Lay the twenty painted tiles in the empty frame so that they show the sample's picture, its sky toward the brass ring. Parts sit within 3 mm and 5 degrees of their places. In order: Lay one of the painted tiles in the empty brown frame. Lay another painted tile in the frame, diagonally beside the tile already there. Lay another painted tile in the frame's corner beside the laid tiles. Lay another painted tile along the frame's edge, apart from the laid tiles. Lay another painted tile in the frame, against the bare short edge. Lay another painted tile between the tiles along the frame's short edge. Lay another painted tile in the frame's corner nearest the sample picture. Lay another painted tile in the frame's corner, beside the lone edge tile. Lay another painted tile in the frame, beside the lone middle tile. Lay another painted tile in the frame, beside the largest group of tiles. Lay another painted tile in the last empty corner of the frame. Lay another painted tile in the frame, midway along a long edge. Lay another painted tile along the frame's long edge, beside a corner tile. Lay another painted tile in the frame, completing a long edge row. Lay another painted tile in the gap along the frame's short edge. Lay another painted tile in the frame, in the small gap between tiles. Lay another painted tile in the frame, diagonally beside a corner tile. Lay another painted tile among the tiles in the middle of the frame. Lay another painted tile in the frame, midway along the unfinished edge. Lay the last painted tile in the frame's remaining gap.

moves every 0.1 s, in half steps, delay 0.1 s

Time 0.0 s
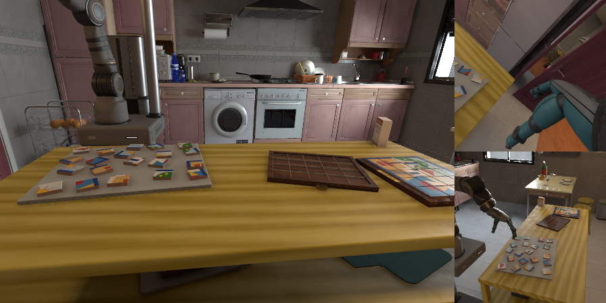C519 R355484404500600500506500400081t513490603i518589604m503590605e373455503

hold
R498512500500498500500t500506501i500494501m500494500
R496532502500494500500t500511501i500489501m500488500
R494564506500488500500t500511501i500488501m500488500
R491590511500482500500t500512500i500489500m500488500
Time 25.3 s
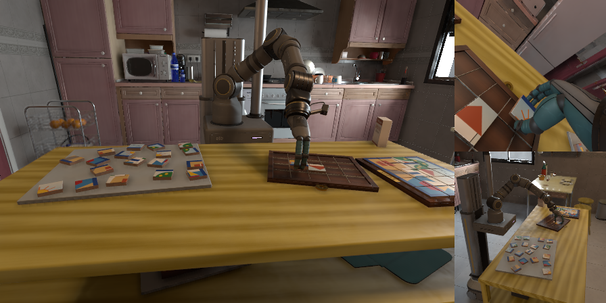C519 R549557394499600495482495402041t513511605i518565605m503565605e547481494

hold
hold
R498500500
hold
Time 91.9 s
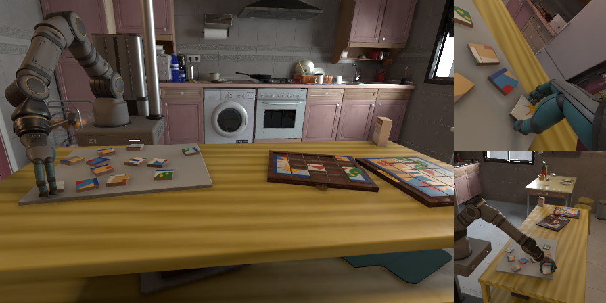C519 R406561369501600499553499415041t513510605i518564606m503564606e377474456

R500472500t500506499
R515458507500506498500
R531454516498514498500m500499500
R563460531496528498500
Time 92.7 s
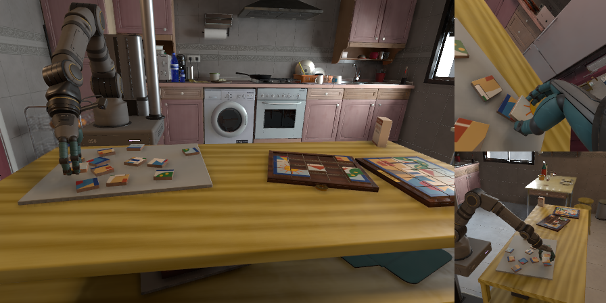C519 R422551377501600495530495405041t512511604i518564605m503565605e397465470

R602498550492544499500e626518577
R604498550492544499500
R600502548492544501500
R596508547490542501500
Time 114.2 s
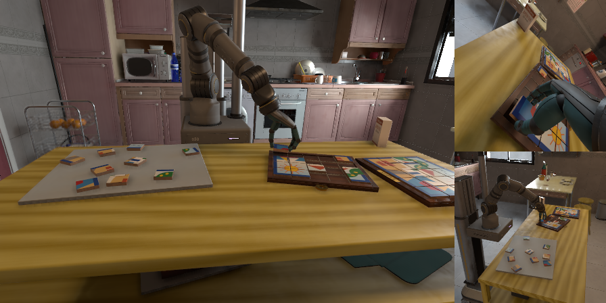C519 R544557430493600501598507482041t512511604i518564605m503565605e472467476

R498504498
hold
hold
hold
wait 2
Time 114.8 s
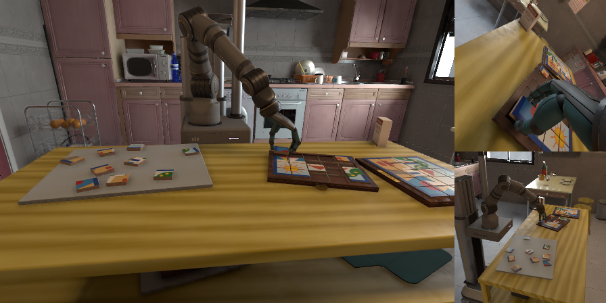C519 R544558430493600501598507482041t512511604i518564605m503565605e472467475

R498498500
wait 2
R498504498500500498500
R498508498
R498512498498500498500
R498512500
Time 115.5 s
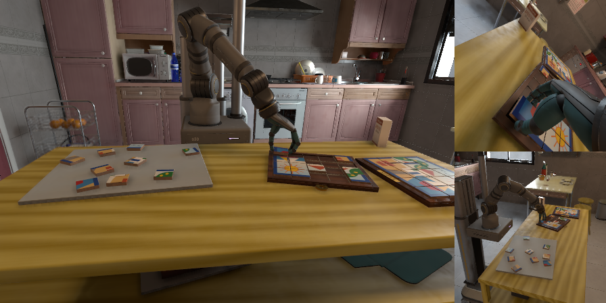C519 R544559430494600500598506482041t512511604i518564605m503565605e472467475

hold
hold
hold
R500502500500500498500t500504500i500497500m501498500
Rt500501500i500499500m500499500
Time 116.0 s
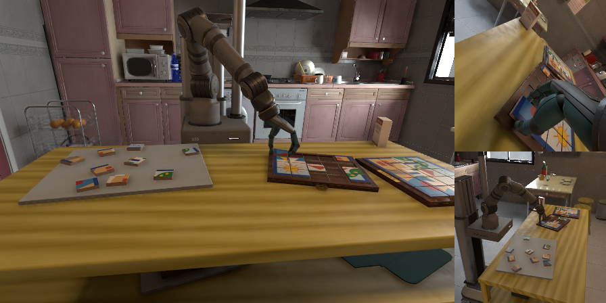C519 R544560430494600500598505482041t512511604i518564605m503565605e471468474

R500502500t500499500i500501500m500501500
Rt500499500m500502500
R500498500t500498500i500502500m500503500
R500492500t500498500i500503500m500503500
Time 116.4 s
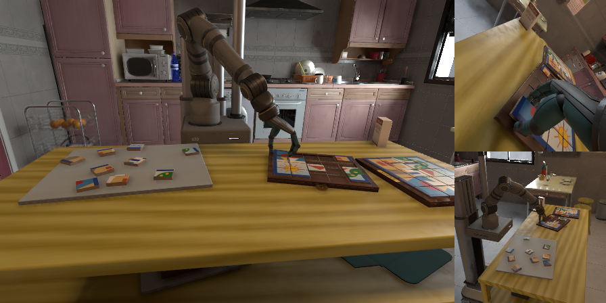C519 R544561430495600500598505482044t512509604i518566605m503566605e471468474

R500480500t500497500i500505500m500504500
R496468498t500499500
R479464492500498500500i500503500e492486523
R458464481m500501500e480488522
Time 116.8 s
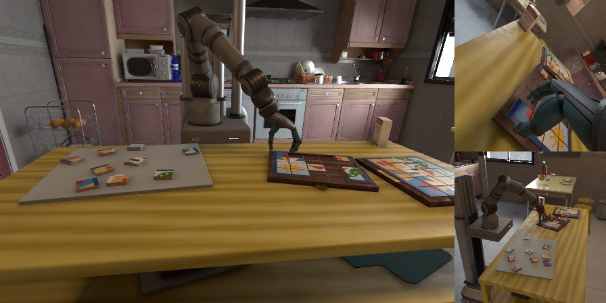C519 R543556430495600499598505483050t512508604i518570605m503570605e471466477

R428468471500496498500e462492521
R399470464500494498500
R375480465500494498500
R363490470502494498500
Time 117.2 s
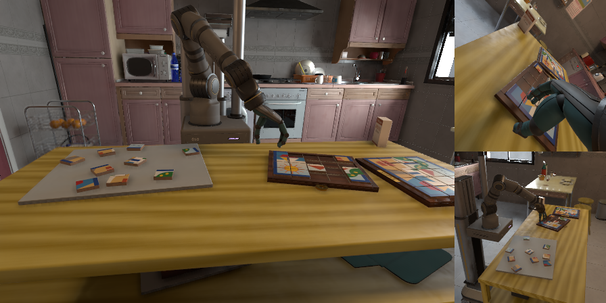C519 R527551424496600499599504486050t512508604i518571605m503570605e462465481

R356498481502494498500t501500500
R355500489502492498500
R356500501500494498500
R357500513500494498500
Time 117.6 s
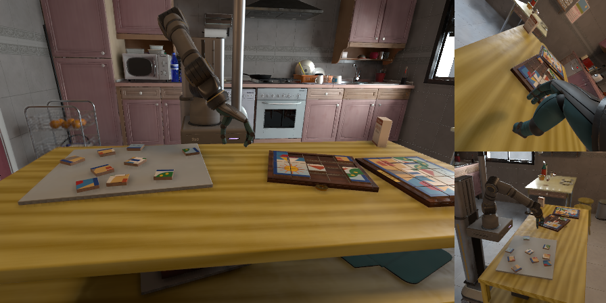C519 R500551421498600499599502490050t513508604i518571605m503570605e451466486

R357500525500494500500
R358500535502494500500
R363500547502494500500
R366500554502492498500
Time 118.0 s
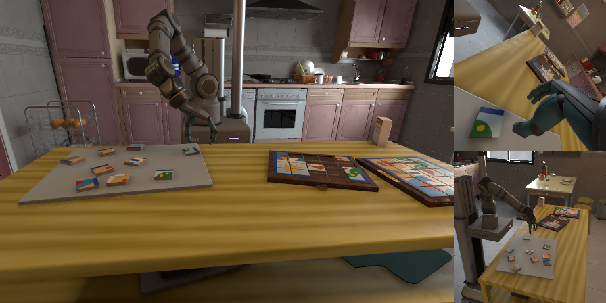C519 R471551428499600499600501494050t513508604i518571605m503570605e443466494

R368502560502492498500
R368502560502492500500
R368502552502492500500
R365504541502492500500
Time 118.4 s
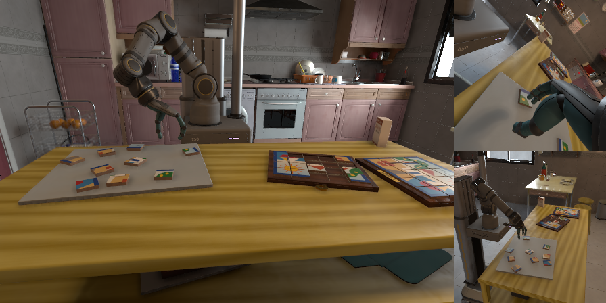C519 R447551438501600499600499499050t513508604i518571605m503570605e438467502

R374512526502494500500
R387520517502494500500
R416524508
R442522504
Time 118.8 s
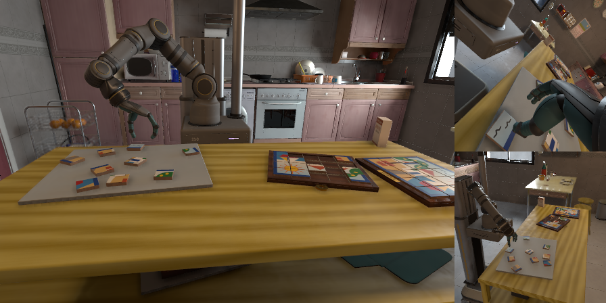C519 R429554441502600500600498502050t513508604i518571605m503570605e430474502

R472518502
R488514501
R500510498
hold
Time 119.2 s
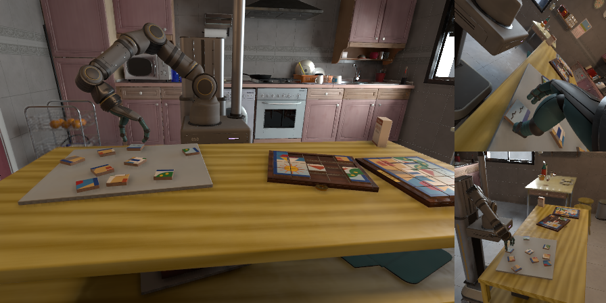C519 R425557442501600500600499503050t513508604i518571605m503570605e428477502

hold
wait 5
R502500500
hold
hold
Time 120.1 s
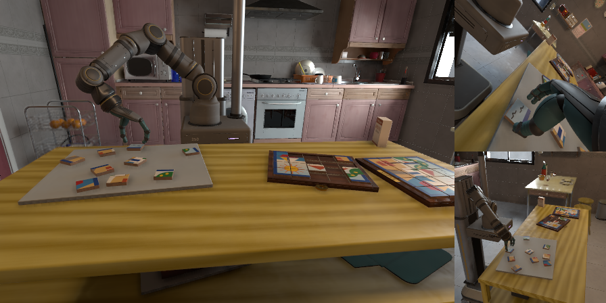C519 R426557442501600500600499503050t513508604i518571605m503570605e428476502

hold
R500512498
R500524498500498500500
R500528498
R500520500
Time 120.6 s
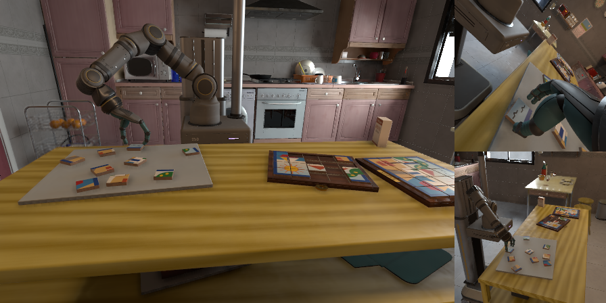C519 R426560442501600500600499503050t513508604i518571605m503570605e427478501

R500510500
hold
hold
hold
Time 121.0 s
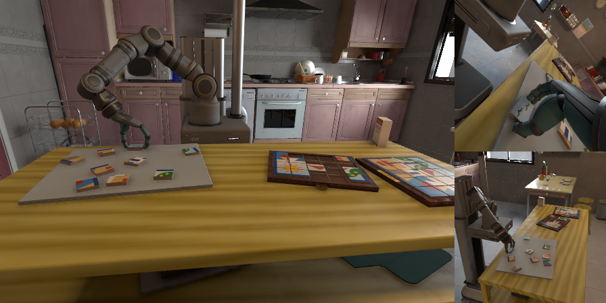C519 R426561442501600500600499503050t513508604i518571605m503570605e427479501

R500502500t500506500i500494500m500495500
Ri500490500m500490500
Ri500495500m500495500
Rt500505500i500495500m500495500
Rt500504500i500498500m500501500
